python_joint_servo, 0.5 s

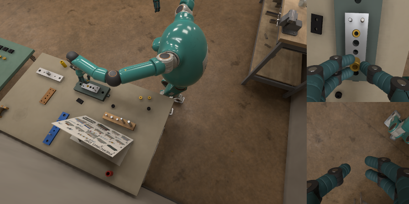R joints 62 116 -36 130 117 -88 -87, 295 -371 1069, 0 0 -100, -58 81 0, 22, tips 0 -20 146, 12 19 146, -12 19 147. L joints 94 69 -77 66 -84 91 -78, 571 409 1002, 0 5 -100, -9 -99 -5, 7, tips 0 11 146, 12 -13 146, -12 -14 147. Torso joints 471. Base. Camera -100 834 1983, 15 -37 -92, -95 -31 -2
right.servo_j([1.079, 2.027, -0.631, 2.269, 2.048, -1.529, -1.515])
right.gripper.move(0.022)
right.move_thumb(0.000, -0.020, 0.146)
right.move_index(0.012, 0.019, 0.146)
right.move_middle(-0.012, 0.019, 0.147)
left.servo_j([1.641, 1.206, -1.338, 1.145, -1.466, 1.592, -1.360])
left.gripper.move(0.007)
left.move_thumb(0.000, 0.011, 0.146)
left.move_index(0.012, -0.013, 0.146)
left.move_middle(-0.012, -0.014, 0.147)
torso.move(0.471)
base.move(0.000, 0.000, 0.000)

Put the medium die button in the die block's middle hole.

right.servo_j([1.078, 2.022, -0.631, 2.266, 2.045, -1.530, -1.515])
right.move_index(0.012, 0.018, 0.146)
right.move_middle(-0.012, 0.020, 0.147)
left.servo_j([1.641, 1.200, -1.340, 1.137, -1.466, 1.593, -1.363])
left.gripper.move(0.000)
left.move_thumb(0.000, 0.007, 0.144)
left.move_index(0.012, -0.009, 0.145)
left.move_middle(-0.012, -0.009, 0.145)
base.move(0.019, -0.001, 0.012)
